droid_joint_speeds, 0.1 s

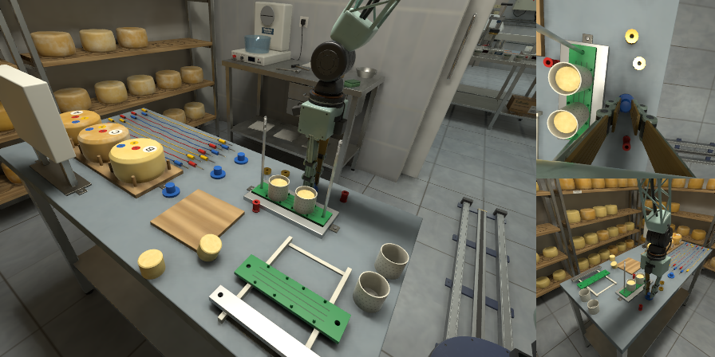R joints -6 46 106 0 28 5, 784 75 40, 0 0 -100, 0 -100 0, 25. Torso joints 164. Base. Camera 529 717 496, 45 -70 -56, -82 -57 6

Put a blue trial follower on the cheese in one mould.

[0.00, -0.05, 0.00, 0.00, 0.05, 0.00, 0.88, 0.000, 0.000, 0.000, 0.00]
